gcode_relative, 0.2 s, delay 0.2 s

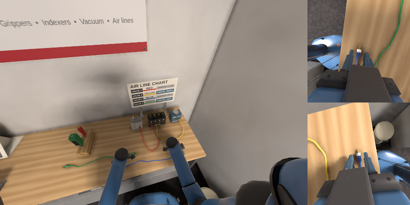R 410 -249 917, 6 -46 -89, -99 -15 0, 32. L 334 231 916, -5 33 -94, 99 16 0, 32. Base. Camera 113 -7 1747, 72 -6 -69, -8 -100 0

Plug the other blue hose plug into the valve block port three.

T1 G91 G1 X-0.2 Y-0.1 Z-4.3
T2 G91 G1 X-0.4 Y0.1 Z-4.3
